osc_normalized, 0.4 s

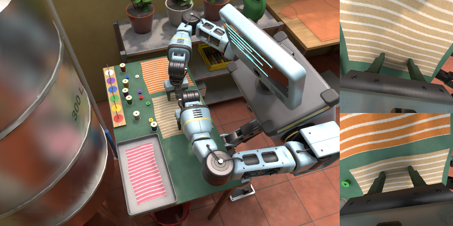R 410 -269 13, 0 -1 -100, -100 1 0, 62. L 408 -89 13, 0 -1 -100, -100 0 0, 62. Base. Camera 647 459 983, -15 -54 -82, -96 27 0

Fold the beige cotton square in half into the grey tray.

[-0.003, -0.001, 0.006, -0.004, 0.004, 0.002, 0.02, 0.003, -0.002, 0.007, 0.011, -0.002, 0.001, 0.01, 0.000, 0.000, 0.000]
